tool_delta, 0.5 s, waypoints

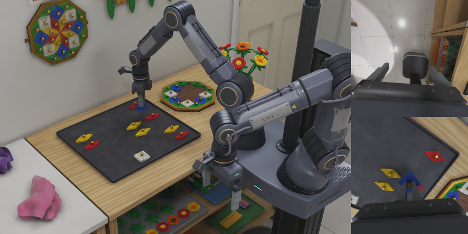R -144 1100 1775, 0 100 0, 25 0 97, 11. L 126 910 993, 0 100 0, -59 0 81, 110. Base. Camera 1189, 0 55 83, 100 0 0

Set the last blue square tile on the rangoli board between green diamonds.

R412685501500500526496 L500500500500500500500 B500500500
